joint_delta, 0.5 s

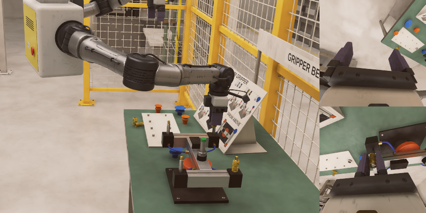R joints 71 81 -78 91 87 -84 31, 451 -571 182, 0 0 -100, -34 -94 0, 19. L joints 96 35 -69 77 89 -115 43, 596 245 429, 0 0 -100, 0 -100 0, 94. Torso joints 368. Camera -401 -1733 740, 44 83 -34, 89 -45 6

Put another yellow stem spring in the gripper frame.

R507493449490499545499515
